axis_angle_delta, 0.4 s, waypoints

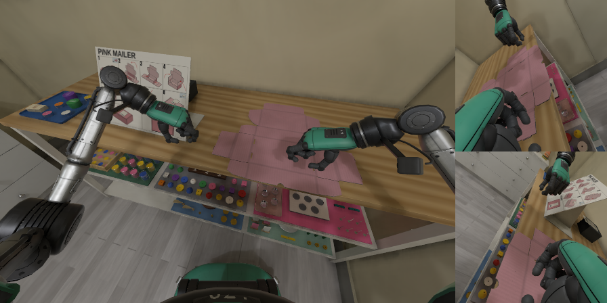R 392 -207 97, 5 13 -99, 36 92 14, 16, tips 17 25 107, 17 69 107, 6 43 74, -10 40 66, -21 39 60. L 472 134 102, 0 -14 -99, 9 99 -14, 16, tips 17 -25 106, 17 -69 108, 6 -43 75, -10 -40 66, -22 -39 60. Base. Head 0 41. Camera 139 -1 440, 66 0 -75, 0 -100 0

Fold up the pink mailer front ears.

right position: 0.0 0.1 0.0; rotation: -0.89 0.45 0.04 0.1; thumb: -0.1 0.0 0.0; index: 0.0 0.0 0.0; middle: 0.0 0.0 0.0; ring: 0.0 0.0 -0.1; little: 0.1 0.1 -0.1
left position: 0.0 0.1 -0.1; rotation: 0.20 0.73 0.65 0.2; gripper: 1.6; thumb: 0.0 0.0 0.1; index: 0.0 0.0 0.0; middle: 0.0 0.0 0.0; little: 0.0 0.0 0.0
base: -0.7 -6.8 -1.2
head: -0.1 0.0
